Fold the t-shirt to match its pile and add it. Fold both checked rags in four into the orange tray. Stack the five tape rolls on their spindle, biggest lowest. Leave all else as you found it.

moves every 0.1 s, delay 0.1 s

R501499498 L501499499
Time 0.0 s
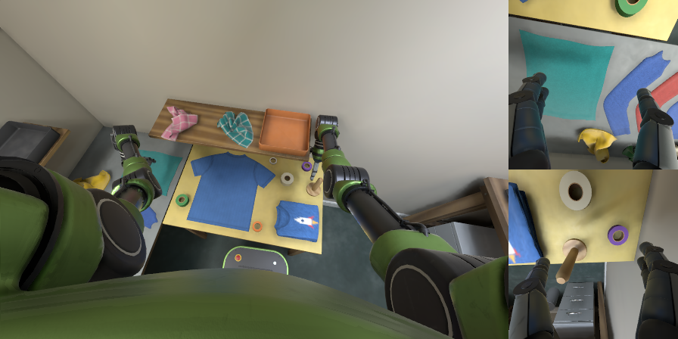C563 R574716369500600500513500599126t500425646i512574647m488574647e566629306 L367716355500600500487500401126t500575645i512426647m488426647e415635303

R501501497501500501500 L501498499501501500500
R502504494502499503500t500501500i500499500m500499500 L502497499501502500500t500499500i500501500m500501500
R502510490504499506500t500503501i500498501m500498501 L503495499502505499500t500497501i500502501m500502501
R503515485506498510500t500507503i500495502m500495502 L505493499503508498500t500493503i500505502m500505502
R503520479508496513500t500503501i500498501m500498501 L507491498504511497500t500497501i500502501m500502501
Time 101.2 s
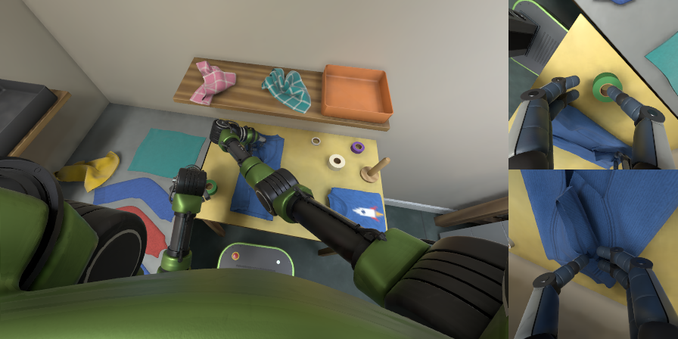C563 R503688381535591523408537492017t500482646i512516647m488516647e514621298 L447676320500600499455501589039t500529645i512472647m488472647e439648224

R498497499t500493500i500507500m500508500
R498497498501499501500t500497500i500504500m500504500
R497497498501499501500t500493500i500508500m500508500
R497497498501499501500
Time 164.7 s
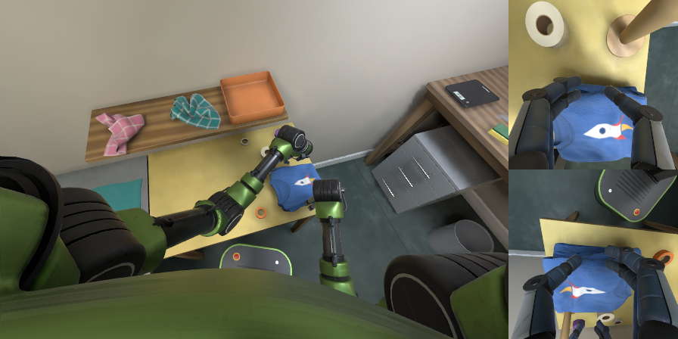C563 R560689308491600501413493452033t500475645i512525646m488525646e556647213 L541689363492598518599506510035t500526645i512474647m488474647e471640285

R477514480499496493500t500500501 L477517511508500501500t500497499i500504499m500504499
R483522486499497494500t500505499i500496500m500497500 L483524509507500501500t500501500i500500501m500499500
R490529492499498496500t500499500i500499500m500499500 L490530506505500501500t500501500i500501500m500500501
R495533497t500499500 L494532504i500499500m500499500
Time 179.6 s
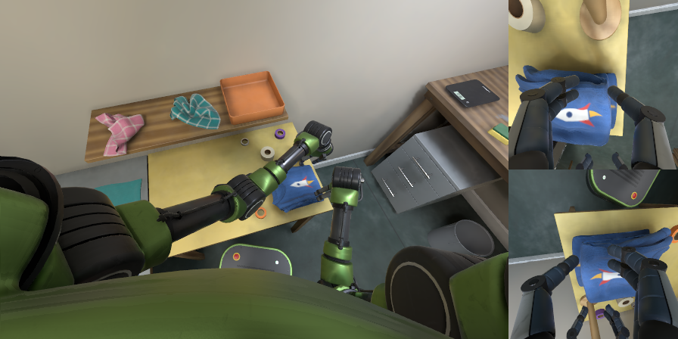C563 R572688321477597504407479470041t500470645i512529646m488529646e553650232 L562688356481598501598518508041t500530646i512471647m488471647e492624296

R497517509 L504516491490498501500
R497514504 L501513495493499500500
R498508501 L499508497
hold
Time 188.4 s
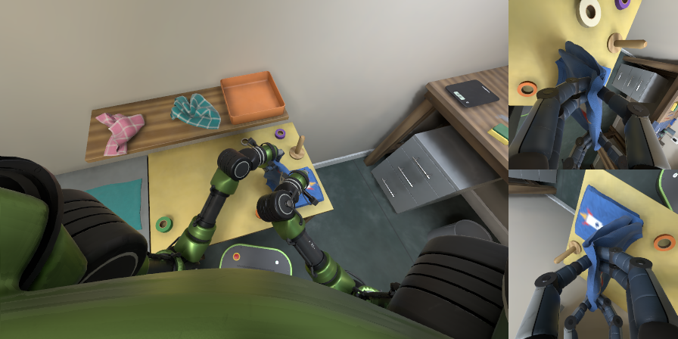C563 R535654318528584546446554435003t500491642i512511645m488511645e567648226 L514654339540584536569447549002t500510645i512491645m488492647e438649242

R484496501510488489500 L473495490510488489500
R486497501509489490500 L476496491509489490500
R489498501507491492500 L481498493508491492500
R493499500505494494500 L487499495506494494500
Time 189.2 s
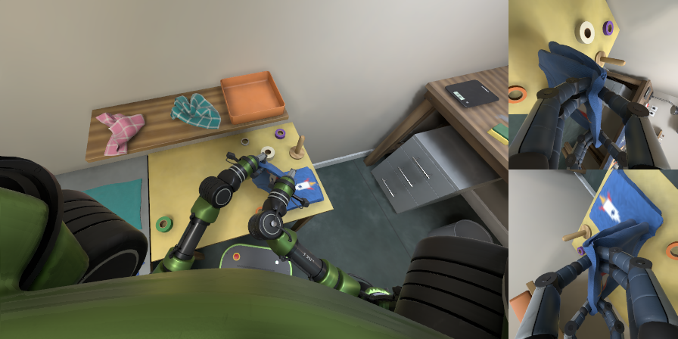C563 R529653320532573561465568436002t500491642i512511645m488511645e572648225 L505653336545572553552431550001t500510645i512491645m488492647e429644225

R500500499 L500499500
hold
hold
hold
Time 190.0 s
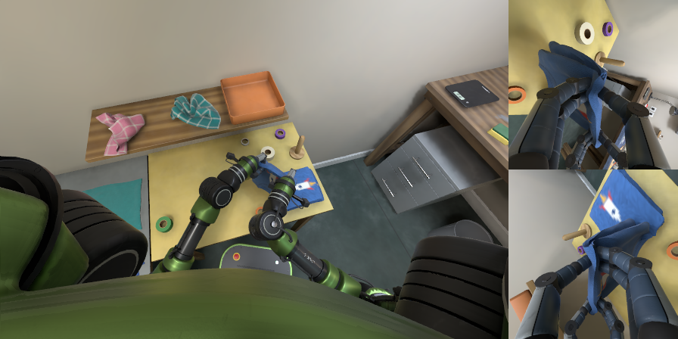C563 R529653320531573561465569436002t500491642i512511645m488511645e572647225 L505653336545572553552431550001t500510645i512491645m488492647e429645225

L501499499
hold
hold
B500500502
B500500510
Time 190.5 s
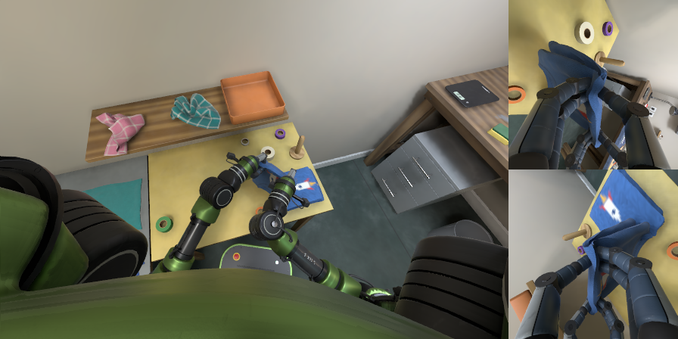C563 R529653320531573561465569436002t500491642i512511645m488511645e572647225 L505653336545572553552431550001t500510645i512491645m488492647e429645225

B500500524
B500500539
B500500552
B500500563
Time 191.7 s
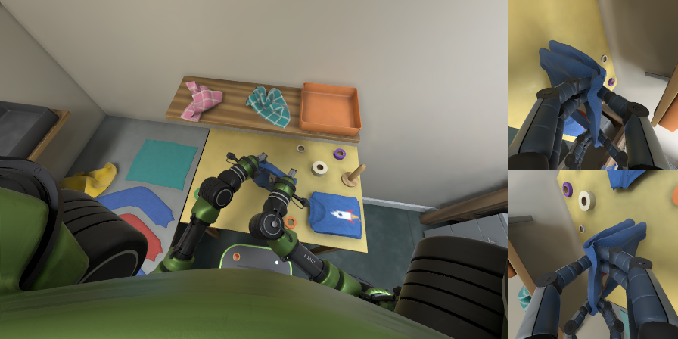C563 R527654320530573562467569435002t500491642i512511645m488511645e573649228 L502654336543572554550431552001t500510645i512491645m488492647e429646222

hold
hold
hold
hold
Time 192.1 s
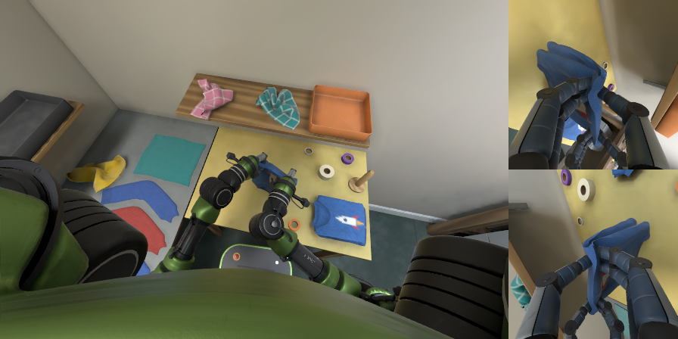C563 R530654319532573561465569436002t500491642i512511645m488511645e573649225 L506654336545572553552431550001t500510645i512491645m488492647e429646225

hold
hold
hold
hold
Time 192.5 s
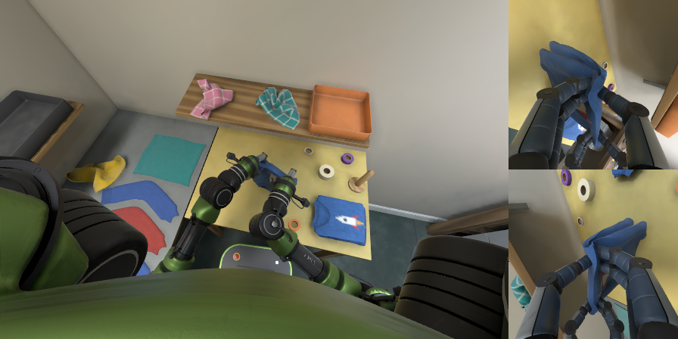C563 R530654319532573561465569436002t500491642i512511645m488511645e573649225 L506654336545572553552431550001t500510645i512491645m488492647e429646225

hold
hold
hold
hold
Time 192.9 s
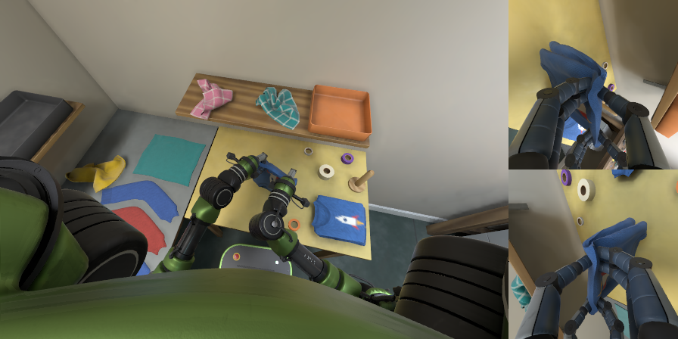C563 R530654319532573561465569436002t500491642i512511645m488511645e573649225 L506654336545572553552431550001t500510645i512491645m488492647e429646225

hold
hold
hold
hold
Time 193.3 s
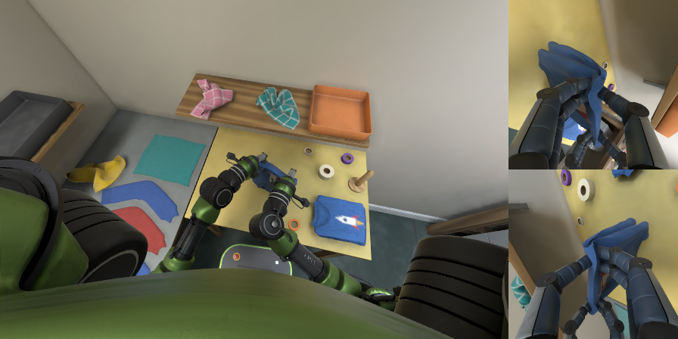C563 R530654319532573561465569436002t500491642i512511645m488511645e573649225 L506654336545572553552431550001t500510645i512491645m488492647e429646225

hold
hold
hold
R498501503501500499500 L498501502501500499500
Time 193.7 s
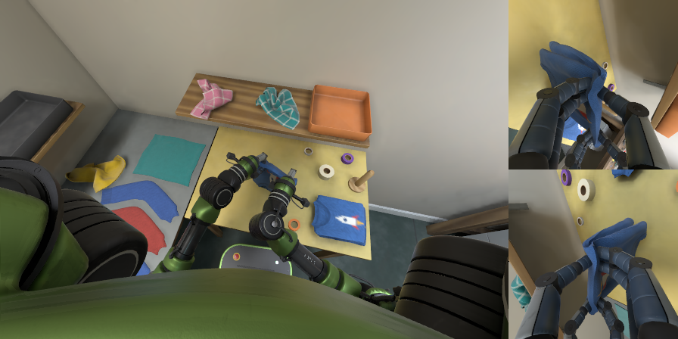C563 R530654319532573561465569436002t500491642i512511645m488511645e573649225 L506654336545572553552431550001t500510645i512491645m488492647e429646225

R496502507502500498500 L496502506502500498500
R492505513504499497500 L492505512504500497500
R489507519507499496500 L489508518506499496500
R487510526509499494500 L486510525509499494500
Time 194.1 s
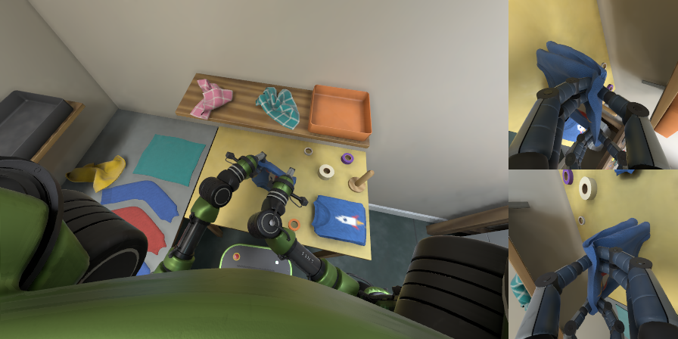C563 R528655322533570563467571438002t500491642i512511645m488511645e570650226 L504655338546570555551429548001t500510645i512491645m488492647e431646224

R485512531511499493500 L484512531511498493500
R486513535512499492500 L484513535513498491500
R488513537513499491500m500487495 L486513537514498491500
R492512539514498490500 L490512538515498490500
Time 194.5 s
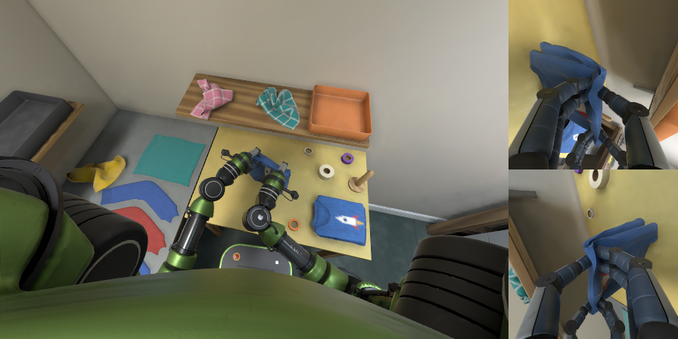C563 R524659333538560571473580447002t500491642i512511645m488511644e564651231 L500659348551559563544420540001t500510645i512491645m488492647e436648226

R496512540515498490500 L494511539515498490500
R501511540513498491500 L499509539514497491500
R507509539511498493500 L504507539512497492500
R513507538509498495500 L511506538510498494500
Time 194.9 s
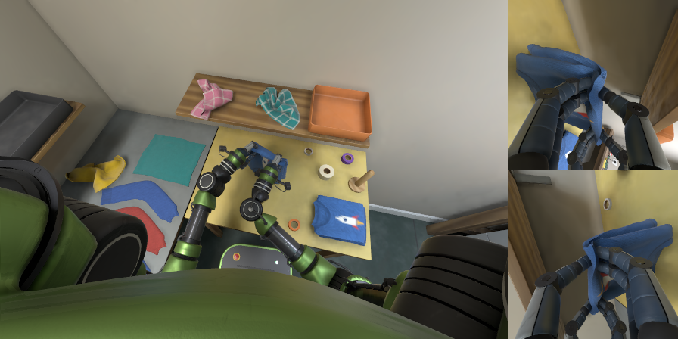C563 R523662346542544579483590459002t500491642i512511645m488510645e558652235 L499663361555543571535410527001t500510645i512491645m488492647e441650234

R518506536508499495500 L517505536508498495500
R522505535507499496500 L522505534507499496500
R525505533507499496500 L524504533507499496500
R526504533507499496500 L525504532507499496500
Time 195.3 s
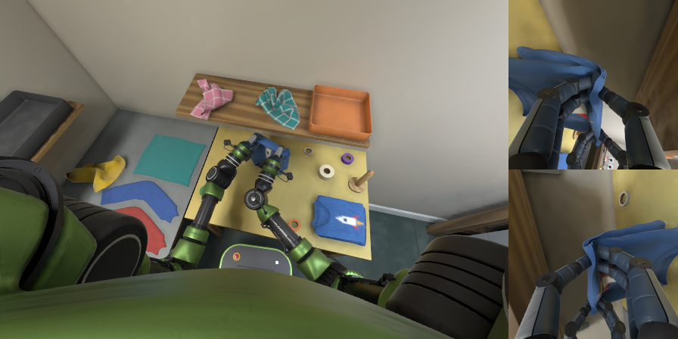C563 R529664358543535583488594467002t500491642i512511645m488510645e554652238 L504665373556533576529406519001t500510645i512491645m488492647e444652247

R526504533506499496500i500486494 L525504533506499496500
R524504534 L524504533
R523504534 L523504535
R523504534 L523504535
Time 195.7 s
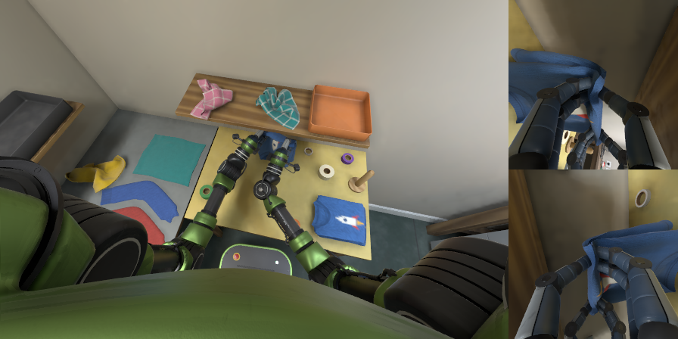C563 R537666369544528585492596472002t500491642i512511645m488510645e552652243 L512666384556526578525404514001t500510645i512491645m488492647e448651260

R522504534501500500500 L522504534
R521504532 L520503531
R518503528 L518502528
R514502521 L514501521
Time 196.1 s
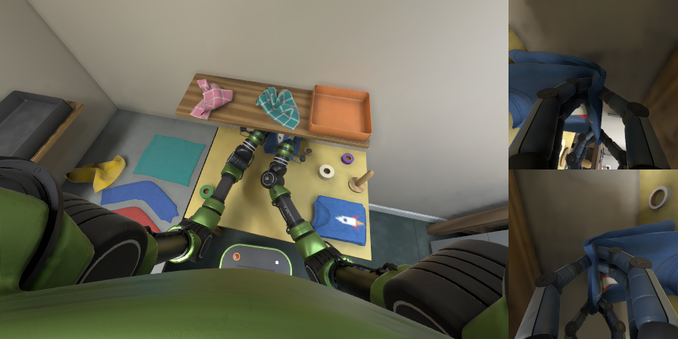C563 R544667380544528586492596473002t500491642i512511645m488510645e550651250 L519668395556526578525404514001t500510645i512491645m488492647e453649272

R510501514 L510501515
R504502506498500501500 L505502506499500501500
R500503498496500502500 L500503499497500502500
R495506491494500504500 L495506491494500504500
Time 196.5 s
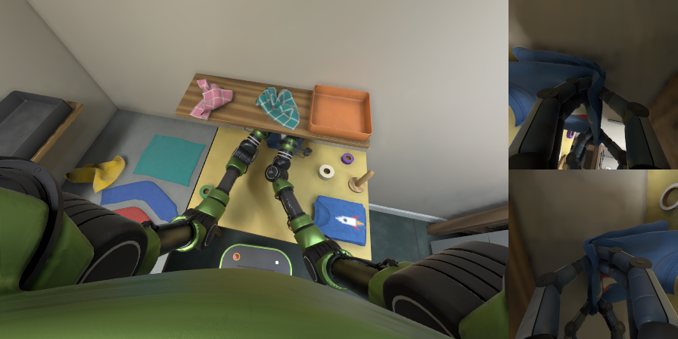C563 R547668385544529585492596472002t500491642i512511645m488510645e549650252 L522669400556527578526404514001t500510645i512491645m488492647e455648275

R492509486492500505500 L492509486492500505500
R489514481490500506500 L489513481490500506500
R487517478489500506500 L487517478489500506500
R485519476488500507500 L485519476488500507500
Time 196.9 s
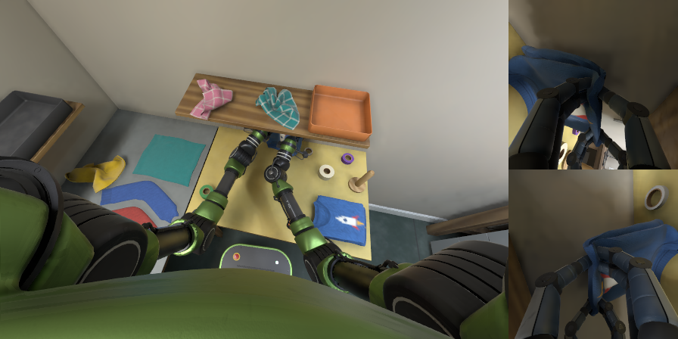C563 R543673380541540582486591462002t500491642i512511645m488510645e550651249 L519673395554539574532408524001t500510645i512491645m488492647e452650270

R485520476487500508500 L485519476487500508500
R485520476487500508500 L485520476487500508500
R486520476487500508500 L485520476487500508500
R486521475487500508500m500487494 L485520476488500508500
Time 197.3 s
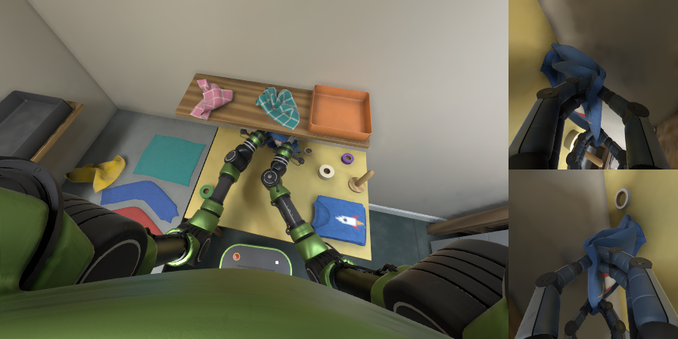C563 R539679373538553576479585451002t500491642i512511645m488511645e551651244 L515679388551552569539415535001t500510645i512491645m488492647e449651263

R486521476488500508500i500485494 L485520476488500507500
R486522476488500508500 L485521477488499507500
R486522476488500507500 L486522477488500507500
R486522477487500508500 L487522477487500508500
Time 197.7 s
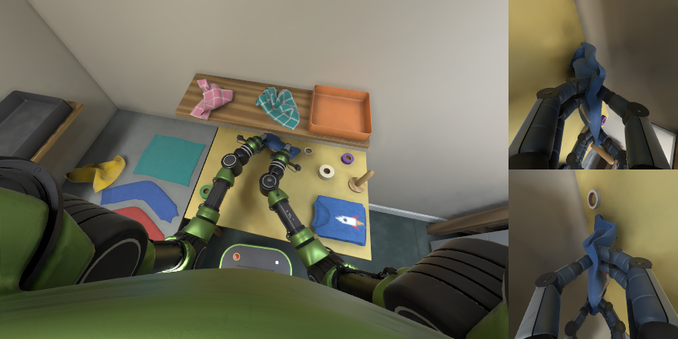C563 R534687365532567567471574439002t500492642i512511645m488511645e552652241 L509687380545566560546425547001t500510645i512491645m488492647e447652257

R486522477486500508500t500516492m500486494 L487522477486500509500
R487523478485500509500 L487522478485500509500
R488522479485500509500 L487522479486499509500
R491516485489499507500 L490516485489499507500
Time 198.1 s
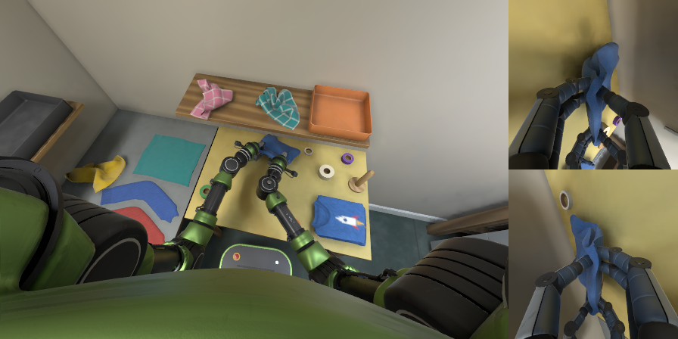C563 R530694358526578557466563430002t500492642i512511646m488511645e553652240 L506694373540577550552436557001t500510645i512490645m488492647e446652254

R495508491
hold
hold
L500500499
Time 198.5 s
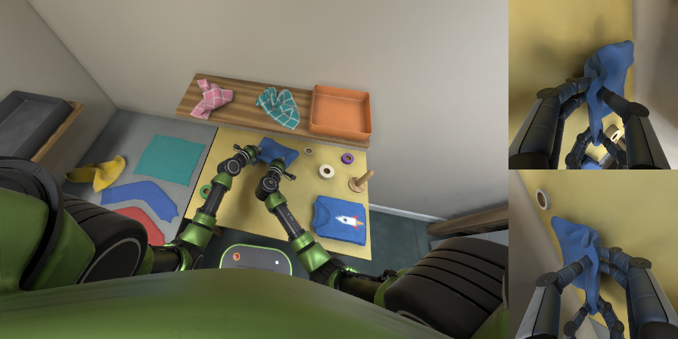C563 R528697355522583551464555425002t500492642i512511646m488511645e553652240 L504697371535582544555443562001t500509645i512490646m488492647e446652254

hold
hold
hold
L500499498
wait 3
R499501498 L499501498
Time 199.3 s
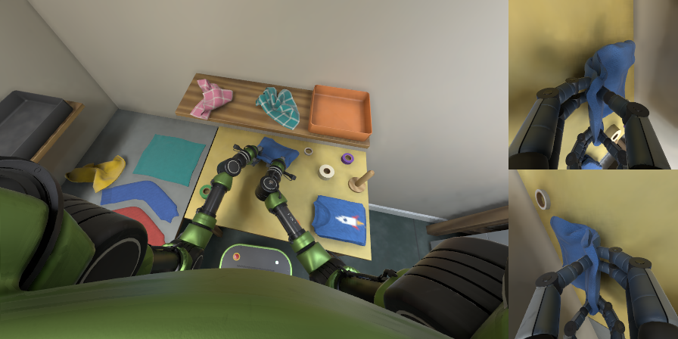C563 R528697355522583551463555425002t500492642i512511646m488511645e553652240 L504697370535582544555443562001t500509645i512490646m488492647e446652254

R499502497499501501500 L498503497499500501500
R497505494497501502500 L496505494497500502500
R496506492496500503500 L495507492496500502500
R495509490495500503500 L494509490495500503500
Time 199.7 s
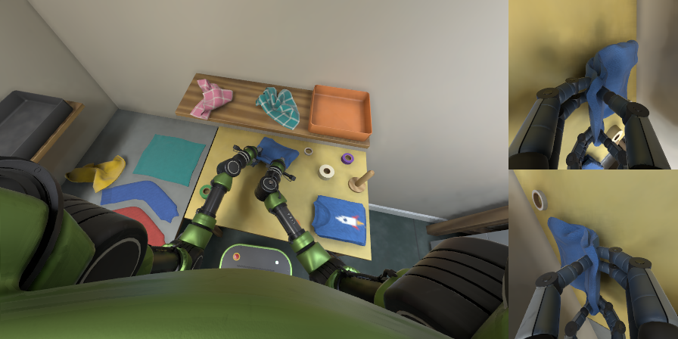C563 R528699354521585549462553424002t500492642i512511646m488511645e553652240 L503699369534584542556446563001t500509645i512490646m488492647e446652253

R494510489494500504500 L494510489494500504500
R493512488493500504500 L493511488494500504500t500477488
R493512487493500504500 L493512488493500504500
R493511488494500504500 L493511489494500504500
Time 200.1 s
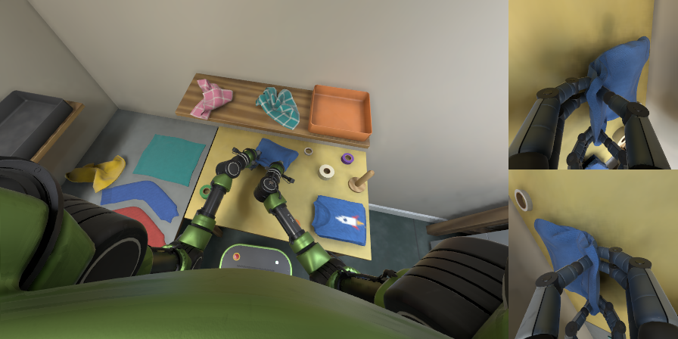C563 R525703350517589542460545420002t500492642i512512646m488511645e554652239 L500703365530588536558453567001t500509645i512490646m488492647e445652252

R494510489495500504500 L494510490494500504500
R495507492496500503500 L495507492
R497505494497500502500 L496505494497500502500
R498503496498500501500
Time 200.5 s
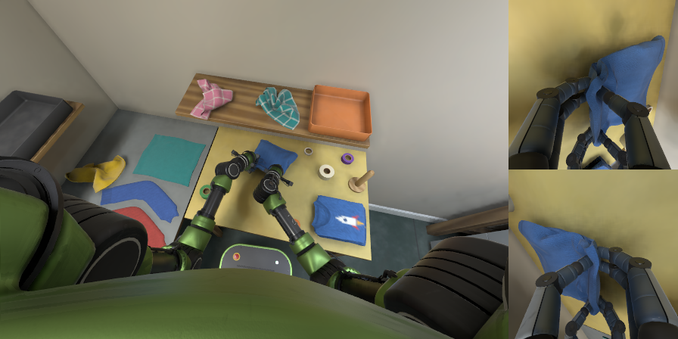C563 R524706348514591538458541419002t500492642i512512646m488511645e554652239 L499706363528591532559458568001t500509645i512490646m488492647e445652252

hold
hold
hold
R499499497 L499499498t500478488m500520490
R499499496t500509496i500489495m500490496 L498499496t500484492i500512495m500514493
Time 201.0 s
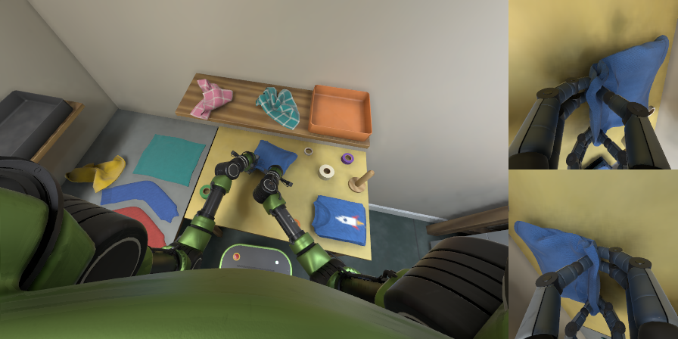C563 R523706347514592537458540418002t500492642i512512646m488511645e554652239 L498706362527591531560458569001t500509645i512490646m488492647e445652252

R498499494t500497501i500500499m500500499 L497500495t500500498i500500499m500500497
R498499494t500490503i500505501m500506501 L496500494t500504500i500497500m500496499
R497500493t500483503i500511501m500512501 L496499494t500515501i500488501m500487499
R497500494t500488503i500508501m500508501 L496499494t500509501i500494501m500493500
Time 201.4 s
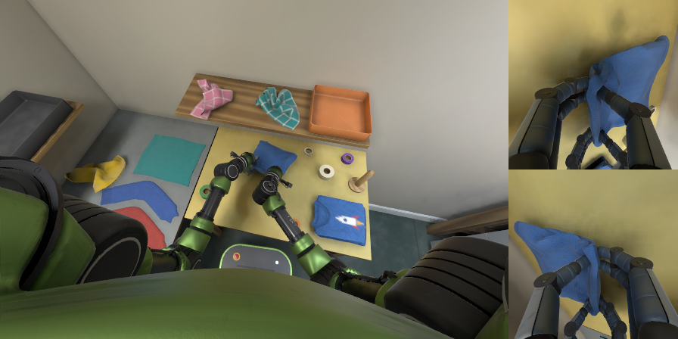C563 R523706346514592537458540418014t500484644i512516646m488516646e554652238 L497706361527591531560458569010t500514645i512486646m488487646e444652250

R497500494t500487501i500511500m500511500 L496499494t500515501i500487501m500487500
R497499494t500496500i500504500m500504500 L496500495t500504500i500496500m500496500
R498499493t500492500i500509500m500508500 L496500495t500510500i500489500m500489500
R498498494t500495500i500506500 L496499495t500506500
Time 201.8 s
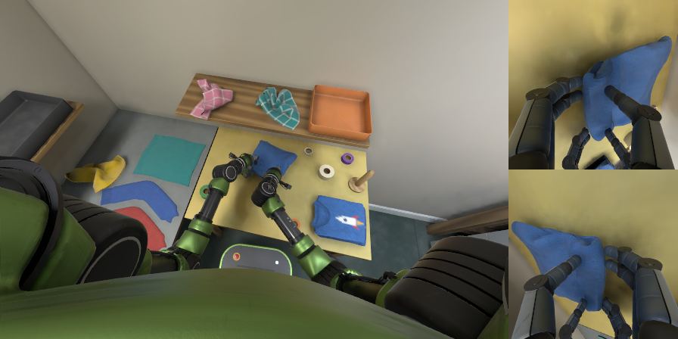C563 R522706344514592537458540418034t500473645i512525647m488525646e555652238 L496706359527591531560458569032t500526646i512476647m488477646e444652248

R499495495 L497495496
R499490497501501499500 L499490497501500499500m500497500
R499483498503501497500 L500483499502500498500
R500476499504502496500 L500476499504500497500
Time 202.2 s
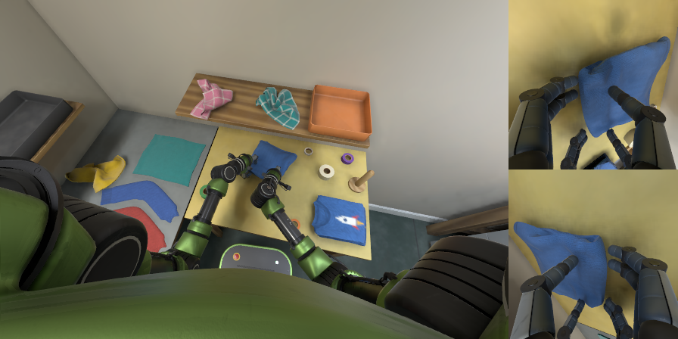C563 R521704343515591538458541419043t500469646i512530647m488529647e555652237 L495704359528591532559458568043t500531646i512470647m488470647e444652247

R501468500507503494500 L501469501506500495500
R504465502508504493500 L502465504507500494500
R510472510509504492500 L507472513508499494500
R516484519508504493500 L512483522507498494500
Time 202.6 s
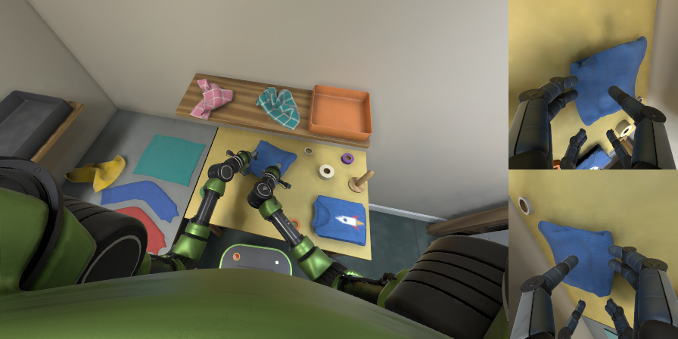C563 R523693345524586545459551425043t500469646i512530647m488529647e555652237 L496693361534586539556448565044t500531646i512470647m488470647e443651245

R521493528506503495500 L518493530505497495500
R523498532504503497500 L520498535504498497500
R525499534503502498500 L521500537503498498500
R525500535503502499500 L521499537
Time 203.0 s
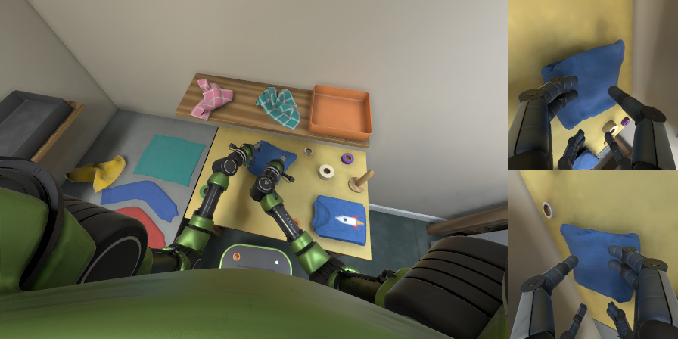C563 R531692355528583548458556428043t500469646i512530647m488529647e553652241 L503692373536583543552444564044t500531646i512470647m488470647e446652254

R525500534503501499500 L521499537502498498500
R525500535502501499500 L521499537
R525500534502501499500 L520500537502499499500
R525499535502501499500 L520499536502499499500
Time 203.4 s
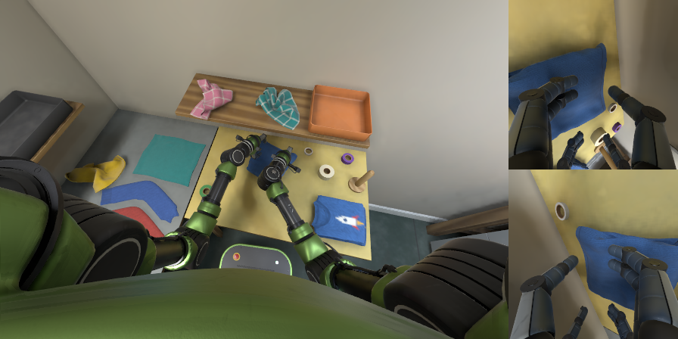C563 R538692365529582550458558430043t500469646i512530647m488529647e550651247 L509692383536582545551442564044t500531646i512470647m488470647e450651266

R523499531502501499500 L519499534502499499500
R520499527502501499500 L517499529
R516499521 L513499523501499499500
R511499515 L509499516
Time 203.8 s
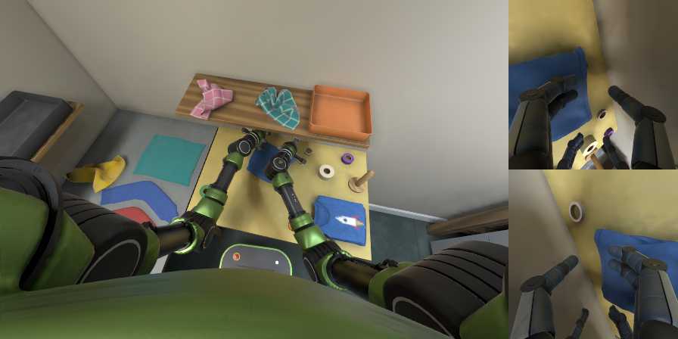C563 R544692375531581551458559431043t500469646i512530647m488529647e549650253 L514693393537581547550441563044t500531646i512470647m488470647e454648276

R507499508
hold
hold
hold
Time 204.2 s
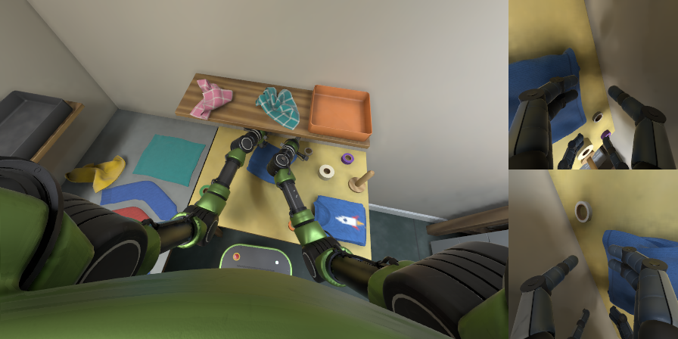C563 R546692377531580551458560432043t500469646i512530647m488529647e549650255 L515692396537580547549440564044t500531646i512470647m488470647e455647278

R500500500 Li500501500
R498501501 L501500500
R497501502499500500500t500501500i500499500m500499500 L501501500499500501500t500499500
R495502502498500501500 L501502499m500501500
R495502503 L500503498498499502500
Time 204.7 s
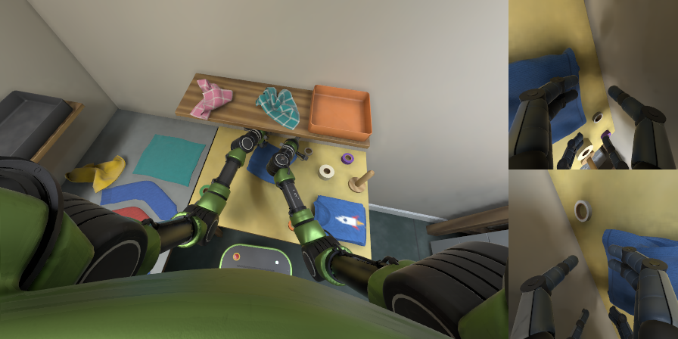C563 R545693378531581550458559431042t500470646i512529647m488529647e548650256 L516693396536581546549441564042t500530646i512471647m488470647e456647279

R494503503498500501500 L500503498
R494503503498500501500t500502500i500498500m500499500 L500503499498499502500t500498500i500502500m500502500
R495503503497499501500t500503499m500498499 L501503499498500502500t500497499i500503499
R495503503497499502500t500501500i500499500m500499500 L501503499498500502500t500499500i500502500m500501500
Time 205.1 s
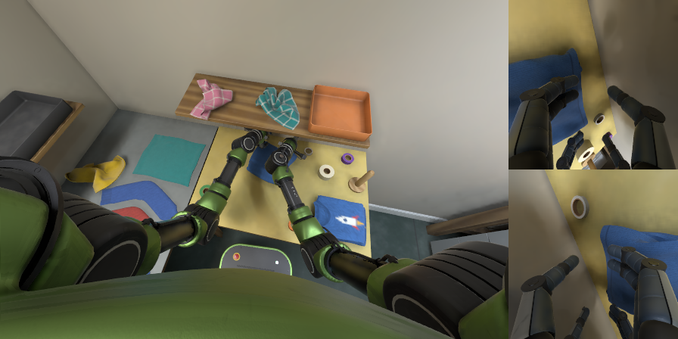C563 R543694379530583548457556429039t500472645i512528647m488528646e547649258 L516694396534583545550444566039t500528645i512472647m488472647e456647279

R495504503 L501504498498500502500m500501500
R495504503498500502500 L501504498497500502500
R495504503498500502500 L501504499
R496504503497500502500t500501500i500499500 L501503499497499502500t500499500i500501500
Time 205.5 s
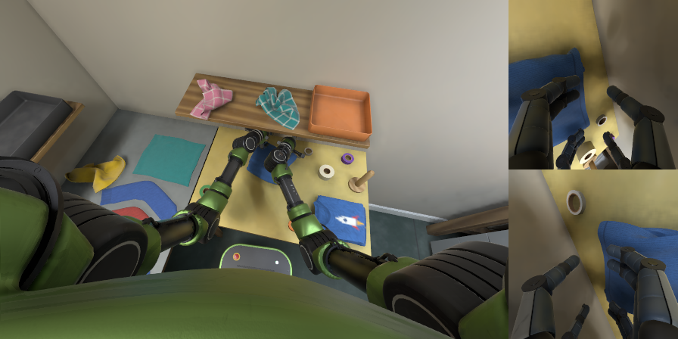C563 R542696380528584546456554428039t500471646i512528647m488528646e547649260 L516696395533584543551446567039t500529646i512473647m488473647e457647280

R497505502497499502500t500502500i500498500m500499500 L501504499497499502500t500497499i500503499m500502499
R498505501496499502500t500506498i500495499m500495499 L501505499497499503500t500493498i500505498m500504499
R498506501496499502500t500503500i500498500m500498500 L500506499496500503500t500498500i500502500m500502500
R499505501495500503500t500500501i500500501m500499500 L500506500496500503500t500501501i500499501m500500501
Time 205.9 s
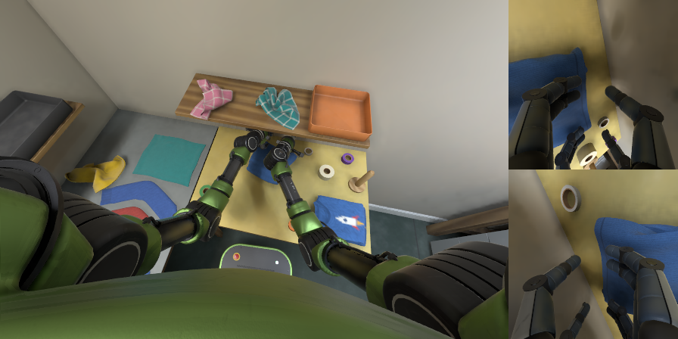C563 R541698381526587543456550425032t500475645i512524646m488525646e546648262 L516698395530587540552450569031t500524644i512476646m488475646e458646282

R499506501495500503500t500498501i500502501 L500506500496500503500t500503501i500498501
R500506501495500503500t500499500i500501500 L500506500496499504500t500501500i500499500m500500501
R500507500495500503500i500499500 L501506499495500504500m500501500
R500506500495500503500 L501506499495500504500
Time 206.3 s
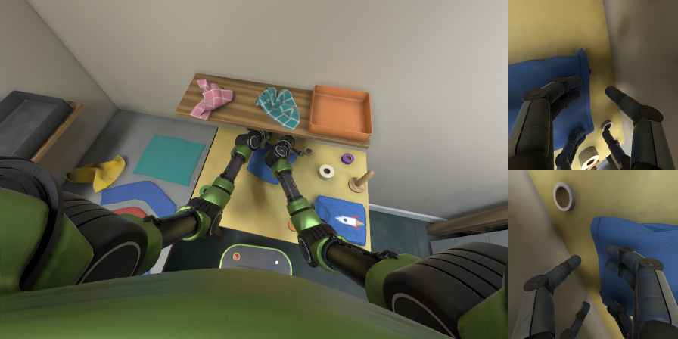C563 R541700381523590538454544423034t500474645i512526647m488525646e546647264 L516700396526590536554456572035t500526645i512475647m488474647e459645284

R500506500495500503500i500499500 L501506499495500504500
R500506500495500503500 L501507499495500504500
R500507500495500503500 L501506500495500504500
R501507500495500503500 L501506500495500503500
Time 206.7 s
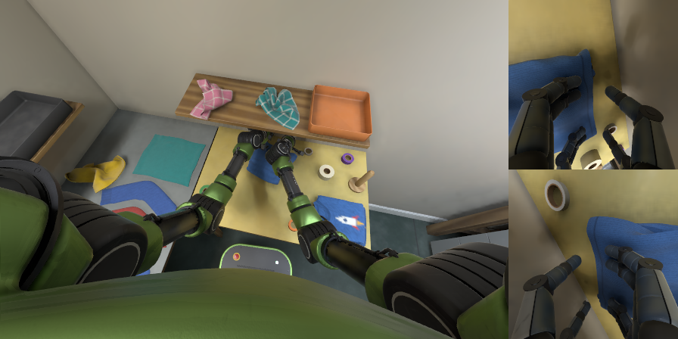C563 R541703381519593532453537420034t500474645i512525647m488525646e546647267 L516703396522593530556463574034t500526645i512475646m488475647e460644287

R501507500494500504500t500501500m500499500 L500507500495500504500t500498500i500501500m500502500
R501507500494500504500 L500507500494500504500t500495499i500504499m500505499
R501507500493500504500 L501506501494500505500t500499500i500501500m500502500
R501507500493500504500 L501506500494500505500m500499500
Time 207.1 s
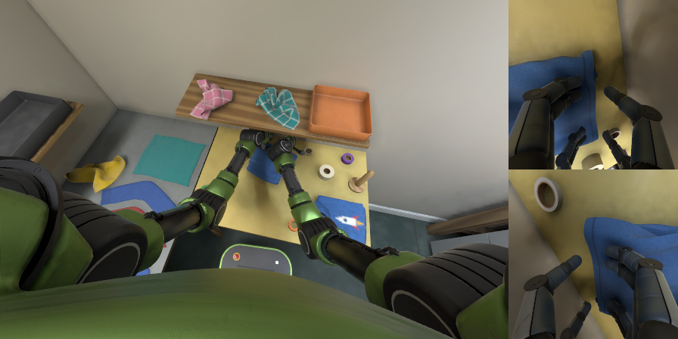C563 R541705381516595526452531418033t500475645i512525647m488525646e546646269 L516705396518595524557470576029t500523645i512477646m488478646e462642290

R501506500493500504500 L501506501494500505500t500502501
R501506500493500504500 L500507500494500505500
R501506500493500504500 L500506500493500505500
R500507501492500505500 L500506500493500505500
